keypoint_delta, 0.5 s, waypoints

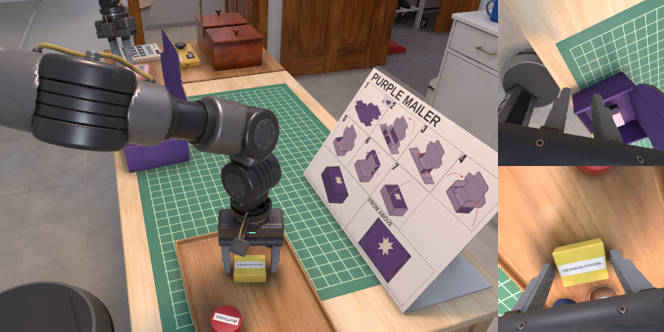R 3 601 524, 0 100 0, -100 0 -1, 76. L -369 462 1178, 11 98 -19, 94 -17 -31, 29. Base. Camera 624, 0 58 81, 100 0 0

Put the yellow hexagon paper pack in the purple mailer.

R498502500479499500527500501 L499500500 B500500500
